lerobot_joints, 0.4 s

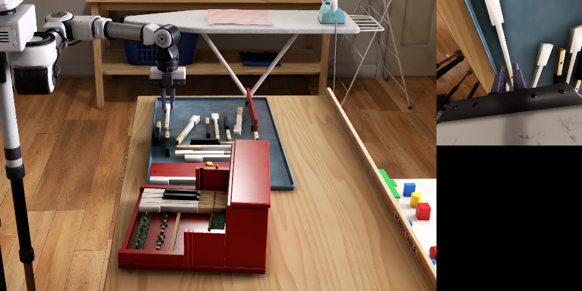R joints -92 96 86 117 82 90 65, 600 234 64, 0 -1 -100, 100 -1 0, 14. Torso joints 600. Base. Camera 654 -1842 843, 5 91 -40, 100 -5 1
{"j1.pos": -92.4, "j2.pos": 96.2, "j3.pos": 86.5, "j4.pos": 117.4, "j5.pos": 82.2, "j6.pos": 90.0, "j7.pos": 65.2, "grip.pos": 13, "t1.pos": 600.0, "forward.pos": 0.0, "left.pos": 0.0, "turn_left.pos": 0.0}

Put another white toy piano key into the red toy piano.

{"j1.pos": -94.8, "j2.pos": 95.2, "j3.pos": 88.2, "j4.pos": 112.9, "j5.pos": 84.1, "j6.pos": 89.6, "j7.pos": 72.3, "grip.pos": 13, "t1.pos": 600.2, "forward.pos": 0.0, "left.pos": 0.0, "turn_left.pos": 0.0}
